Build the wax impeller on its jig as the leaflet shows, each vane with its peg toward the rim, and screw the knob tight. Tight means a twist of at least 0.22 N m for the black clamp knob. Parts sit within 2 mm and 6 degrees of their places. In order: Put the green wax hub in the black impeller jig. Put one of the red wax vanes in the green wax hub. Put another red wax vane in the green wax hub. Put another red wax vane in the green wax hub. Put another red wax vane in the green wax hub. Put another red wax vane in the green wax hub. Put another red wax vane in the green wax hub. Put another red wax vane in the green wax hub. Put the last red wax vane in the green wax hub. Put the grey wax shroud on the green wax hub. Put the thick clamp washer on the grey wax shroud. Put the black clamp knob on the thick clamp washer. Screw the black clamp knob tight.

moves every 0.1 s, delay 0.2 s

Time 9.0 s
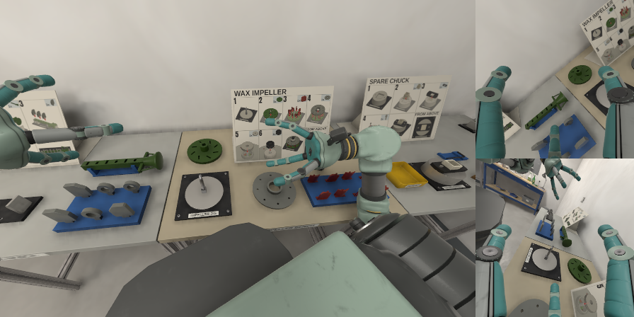C546 R522569320401514499500505600142t500418647i571541647m429541647e598621289 L423543315518540590598500480142t500582647i571459647m429459647e358546226 E474546

hold
hold
hold
hold
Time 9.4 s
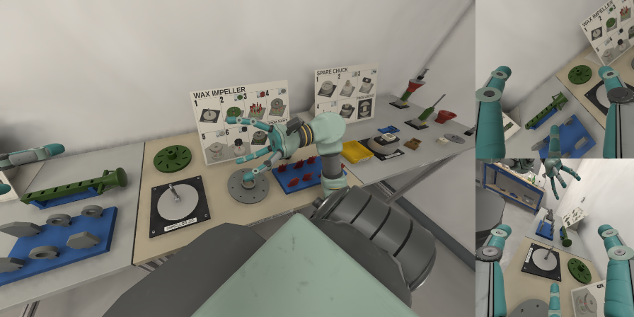C546 R501569322404514477477505597142t500418647i571541647m429541647e582621309 L405543296498540592600500502142t500582647i571459647m429459647e363546195 E461546

hold
R496500504500500497500t500507500i494497500m506497500
R490502511500500493500t500512500i490494500m510494500
R479505524500501487500t500511500i490494500m510494500
R470507535500501481500t500509499i491495499m509495499
R461510543499502476500t500506500i491495500m509495500e498444560
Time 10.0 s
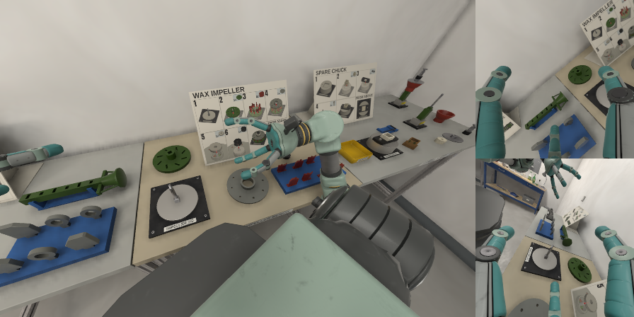C546 R500569324404517476477506597133t500425647i565537647m435537647e582620311 L405543296498540592600500503142t500582647i571459647m429459647e363546194 E460546

R456511548500503473500t500505500i490495500m510495500e490436565
R452512548500504471500t500505500i490494500m510494500e478435564
R452513547501505471500t500507500i490494500m510494500e463440560
R451513545501506470500t500508500i490494500m510494500e449446555
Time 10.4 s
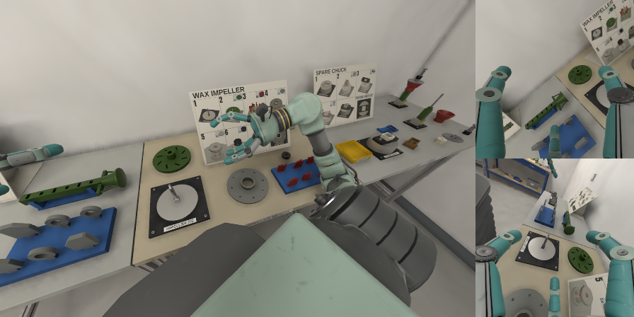C546 R489573335410536477479512597109t500435647i553531647m447531647e582605327 L405543296497540592600500503142t500582647i571459647m429459647e363546194 E460546

R447514543502507469500t500508500i490494500m510494500e436450550
R442513541502508468500t500508500i490494500m510494500e424449545
R436514539503508466500t500509500i496497500m504497500e413445539
R429516538504509463500t500509500i496498500m504498500e401441531
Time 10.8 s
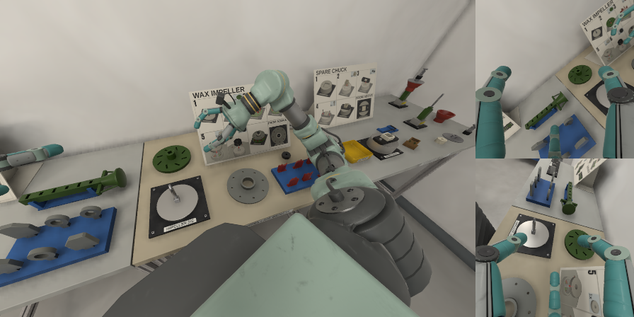C546 R475578350424562480488517598084t500444647i541524647m459524647e570588345 L405543296497540592600500503142t500582647i571459647m429459647e363546194 E460546

R425517535505510461500t500511500e390436521
R426517531506510462500t500504499i492495498m508495498e389438508
R430516527507510464500t500502500i499499500m501499500
R439516523507509469500t500504499i496497499m504497499
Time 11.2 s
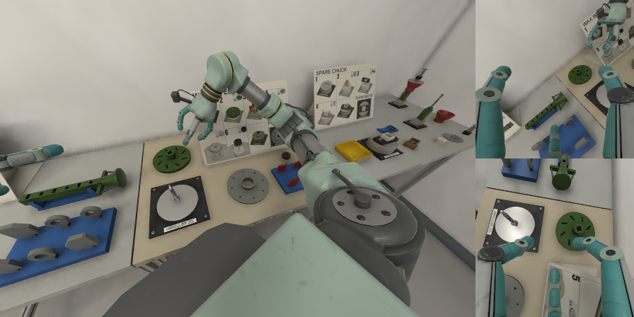C546 R456585362450586486503517598067t500456647i535520647m465520647e543572356 L405543295497540592600500503142t500582647i571459647m429459647e363546194 E460546

R448519519507508474500t500512498i489494497m511494497
R456522516507507478500t500500501i501501500m499501500
R463528513506505482500t500498501i505503501m495503501e423479465 Le500502501
R473539509505504487500
